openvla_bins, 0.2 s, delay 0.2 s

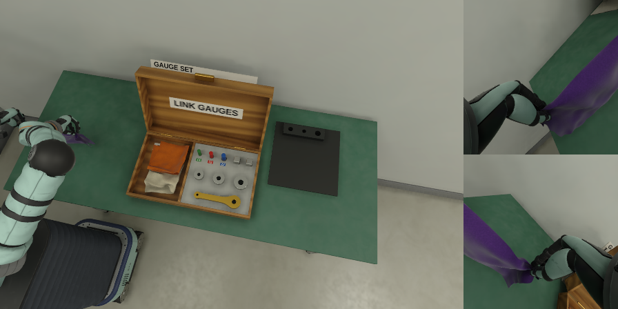R -612 -92 1049, 0 36 93, 20 -92 35, 0, tips 12 30 105, 18 40 105, 1 42 106. L -826 -121 1077, 0 36 93, -18 92 -36, 0, tips 12 -31 105, 18 -41 105, 4 -41 105. Base. Camera 1107, 0 -36 -93

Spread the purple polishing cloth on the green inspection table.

128 128 128 128 128 128 0 128 128 128 128 128 128 128 128 128 127 126 126 128 128 128 0 128 128 128 128 128 128 128 128 128 128 128 128
